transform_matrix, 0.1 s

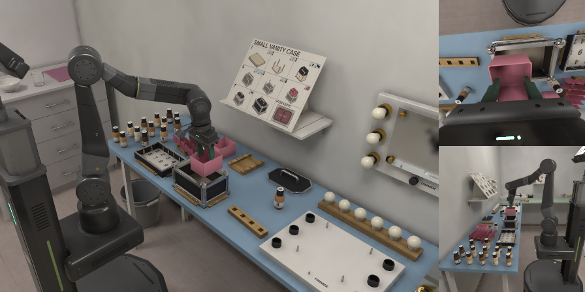R 403 -226 170, 14 0 -99, 2 100 0, 51. Base. Camera -386 -1127 908, 60 63 -50, 73 -69 0
matrix: -0.990 0.020 0.137 0.403 0.020 1.000 -0.005 -0.226 -0.137 -0.002 -0.991 0.170; gripper: 0.051
base: 0.000 0.000 0.000

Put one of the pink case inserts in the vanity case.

matrix: -0.990 0.020 0.137 0.402 0.020 1.000 -0.004 -0.227 -0.137 -0.002 -0.991 0.162; gripper: 0.055
